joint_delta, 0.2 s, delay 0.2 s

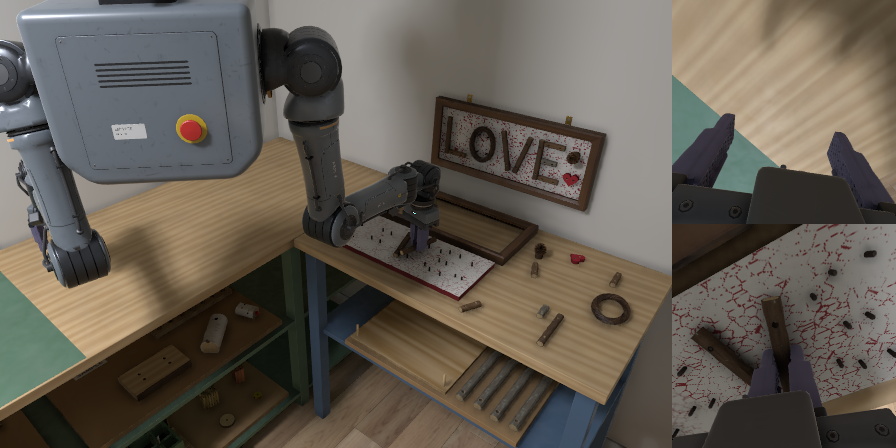R joints 2 1 43 87 12 -90 6, 326 -530 47, 0 0 -100, -87 -49 0, 14. L joints -16 -9 29 120 -1 -101 -38, 286 390 130, 0 0 -100, -14 -99 0, 94. Torso joints 645. Base. Camera -892 -227 869, 85 -5 -52, -7 -100 -2

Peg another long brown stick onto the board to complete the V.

R501500502496499503499486 B500500500
